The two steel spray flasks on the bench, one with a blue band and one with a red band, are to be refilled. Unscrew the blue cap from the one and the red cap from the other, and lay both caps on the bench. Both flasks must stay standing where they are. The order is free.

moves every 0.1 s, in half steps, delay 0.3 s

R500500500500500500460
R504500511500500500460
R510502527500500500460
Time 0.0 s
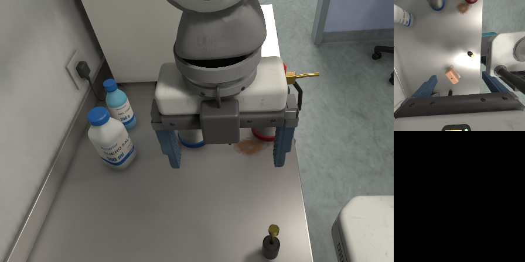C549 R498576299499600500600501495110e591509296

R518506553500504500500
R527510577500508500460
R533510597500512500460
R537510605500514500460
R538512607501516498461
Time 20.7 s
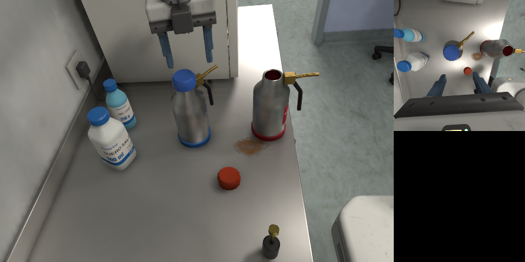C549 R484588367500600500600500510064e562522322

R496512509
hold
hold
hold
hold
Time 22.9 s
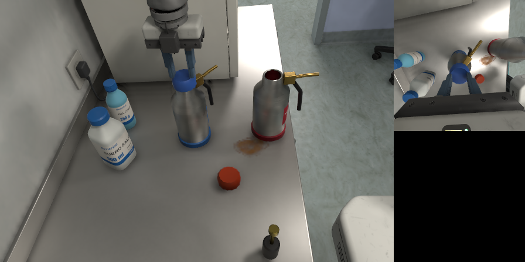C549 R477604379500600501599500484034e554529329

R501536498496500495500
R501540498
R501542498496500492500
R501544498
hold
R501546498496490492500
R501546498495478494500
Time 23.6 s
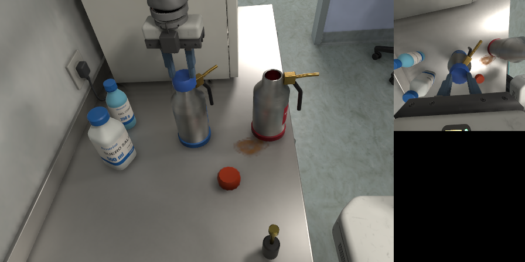C549 R477604379500600500599500484034e553530330

R503546500495460494500
R503544500495444494500
R503544500496426492500
R503542500495414494500
R503542500495408494500
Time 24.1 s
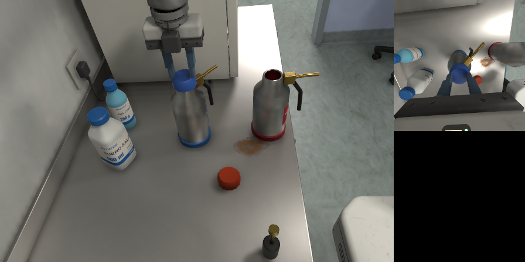C549 R477604379500600500600500496034e553530330

R503540500495410494500
R503534500496426495500
R502526501498446496500
R502518501500466497500
R502506501501478498500
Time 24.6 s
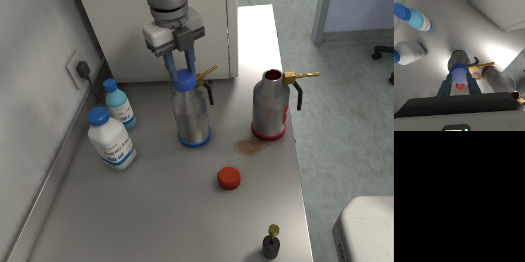C549 R477604379500600500579500561034e553530330

R500498500
R500490500
R500488500500498500500
hold
hold
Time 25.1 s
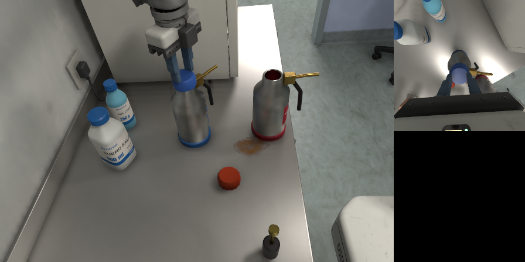C549 R477604379500600500558500581034e554529329

hold
R500500500500526500530
R500500500500552500500
R499500502500582500500
R499502502500598500500
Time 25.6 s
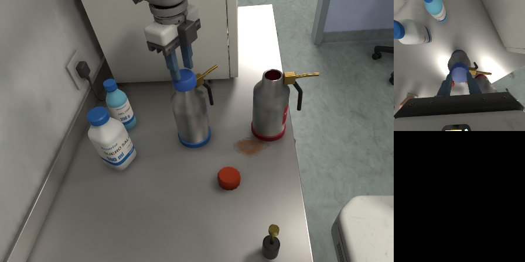C549 R477603379500600500558500582034e554529329

R499502502500604500500
R500506500500596500500
R500514500500578500500
R500524500500558500500
R500528500500532500500
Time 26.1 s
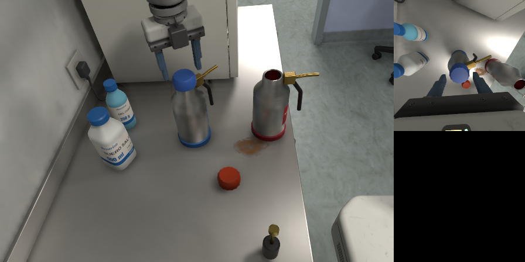C549 R477603379500600500596500527064e554529329

R500526500
R501518498
R500512500
hold
hold
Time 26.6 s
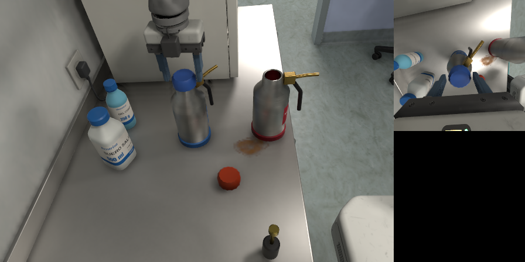C549 R477607380500600499599500484064e553530330

hold
R501498498500500500460
R500500500500500500460
R500500500500500500460
R500500500500500500460
R500500500500500500490
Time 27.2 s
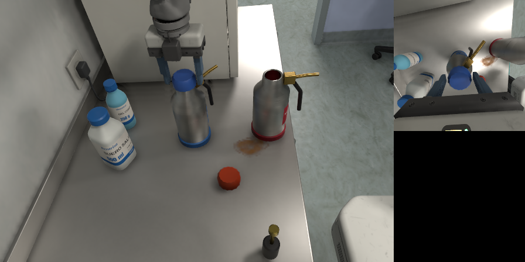C549 R477609380500600500599500484064e553530330

R500500500500500500490
R500500500501500498490
R500506500
R500512500501498498500
R500516500500488497500
R500518500500474497500
R500518500500454497500
